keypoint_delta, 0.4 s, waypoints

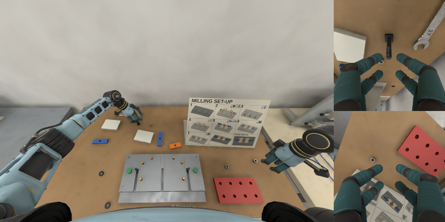R 448 510 142, 0 100 0, -82 0 -57, 22, tips 19 -19 131, 19 19 131, -19 19 131, -19 -19 131. L -188 594 443, 44 90 7, -14 0 99, 24, tips 19 20 131, 19 -20 131, -19 -20 131, -19 20 131. Base. Head 0 50. Camera 668, 0 76 64, 100 0 0

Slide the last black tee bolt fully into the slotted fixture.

R501500500494501499502500503m500500500r500500500 L500530500501500496499500504t500499500i500501500m500501500r500499500 B500500500
